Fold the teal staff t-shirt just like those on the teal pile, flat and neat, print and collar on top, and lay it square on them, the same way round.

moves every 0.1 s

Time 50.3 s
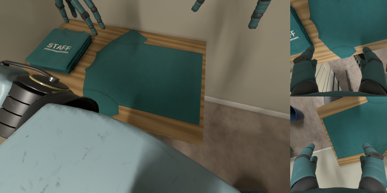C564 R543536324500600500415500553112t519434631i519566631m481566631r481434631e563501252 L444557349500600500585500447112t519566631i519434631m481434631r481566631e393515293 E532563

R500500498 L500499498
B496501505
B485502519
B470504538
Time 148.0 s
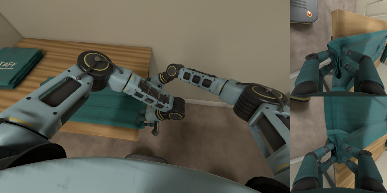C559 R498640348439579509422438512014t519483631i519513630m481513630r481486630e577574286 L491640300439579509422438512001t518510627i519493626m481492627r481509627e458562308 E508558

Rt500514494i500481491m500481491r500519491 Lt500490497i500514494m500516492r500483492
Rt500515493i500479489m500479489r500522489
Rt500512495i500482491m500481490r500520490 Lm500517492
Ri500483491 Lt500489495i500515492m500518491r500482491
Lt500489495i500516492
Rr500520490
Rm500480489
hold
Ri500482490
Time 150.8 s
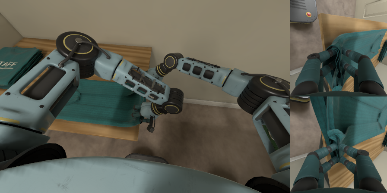C559 R493626349441581509420441512000t519490629i519506628m481508629r481492629e576565289 L486626301442581510420441512001t518510629i519493628m481492629r481509629e451549311 E508558

R484464501499500498500e489479508 L484464501499500498500i500517491m500519490r500480490e480464501
R482463502500500497500 L482463501500500498500e476466500
R481462502 L481462501500499498500e473471499
R479462502500500497500 L479462501500499498500r500480489e471471497
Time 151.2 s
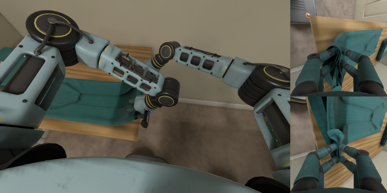C559 R489616349443582508419443512000t519490629i519506628m481508629r481492629e573558291 L482616301444582509418443512001t518510629i519493628m481492629r481508629e443538311 E508558

R478462501 L478463501499499498500e473464493
R477463501499500497500 L477463501499500498500
R476463502 L476464501499500498500
R476464502500500497500 L476465501
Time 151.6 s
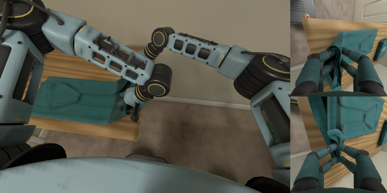C559 R481603351446584508417446513000t519490629i519506628m481508629r481492629e566552293 L474603302447584508417446512001t518510629i519493628m481492629r481508629e434528309 E508558

R475466502 L475466502500500498500
R476468502500500498500 L476468502e467478486
R477470501500500498500 L477470501500500498500t500488495e470474482
R478472501500500498500 L478473501e473476482
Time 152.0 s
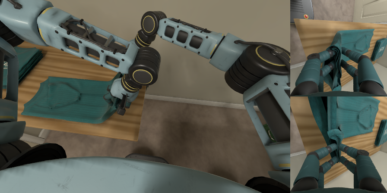C559 R474593352448585507416448513000t519490629i519506628m481508629r481492629e558547294 L467593303449586508415448513001t518510629i519493628m481492629r481508629e423521305 E508558

R480474501 L480475501m500520489
R482477501500500499500 L482478501499500499500
R485481501 L485482501t500488494
R490488500501500499500 L490488500
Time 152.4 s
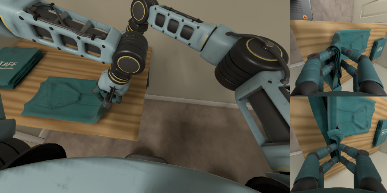C559 R468586353450586507415449513000t519490629i519506628m481508629r481492629e550543294 L460586304451587508414450513001t518509629i519493628m481492629r481508629e414517300 E508558

L495493499
R499497499
hold
R501499499
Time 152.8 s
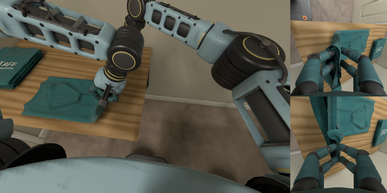C559 R466584353450587508414450512000t519490629i519506628m481508629r481492629e548543294 L459584304451587508414450513001t518509629i519493628m481492629r481508629e413517299 E508558

hold
hold
hold
R502499498 L502499498
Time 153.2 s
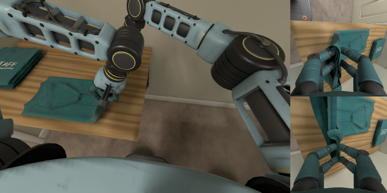C559 R466584353450587508414450512000t519490629i519506628m481508629r481492629e548543294 L459585304451587508414450513001t518509629i519493628m481492629r481508629e413517299 E508558

R503499498
hold
hold
hold
R501500498499500500500
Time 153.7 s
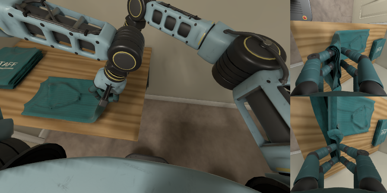C559 R467584353450586508414450512000t519490629i519506628m481508629r481493629e548543294 L459584304451587508414450513001t518509629i519493628m481492629r481508629e413517299 E508558

hold
hold
B500505500
B500513500
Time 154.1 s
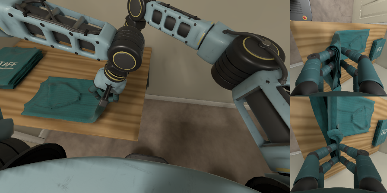C559 R466584353450586507414450513000t519490629i519506628m481508629r481492629e547543294 L459584304450587508414450513001t518509629i519493628m481492629r481508629e412517300 E508558

B500523499
B500532499
B499540499
B499548499
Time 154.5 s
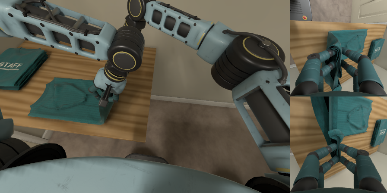C559 R466584353450586507415450513000t519490629i519506628m481508629r481492629e547543294 L459584304450586508415450513001t518509629i519493628m481492629r481508629e412517299 E508558

B499554499
B500559499
B499563499
B499565499
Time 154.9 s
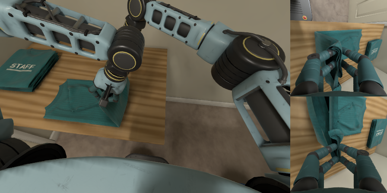C559 R467584353450586507414450513000t519490629i519506628m481508629r481492629e547543294 L459584304450587508414450513001t518509629i519493628m481492629r481508629e412517300 E508558

B499566498
B500565499
B500564499
B500560499
